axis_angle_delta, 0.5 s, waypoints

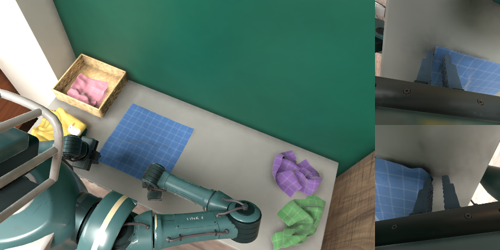R 275 -208 805, 10 6 -99, -93 -36 -11, 17. L 287 53 805, 24 -6 -97, 96 16 23, 16. Base. Camera -14 -397 1911, 46 15 -88, 39 -92 5

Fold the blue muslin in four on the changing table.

right position: 0.0 0.0 7.0
left position: 0.0 0.0 7.0; gripper: 1.9
base: 0.0 0.0 0.0
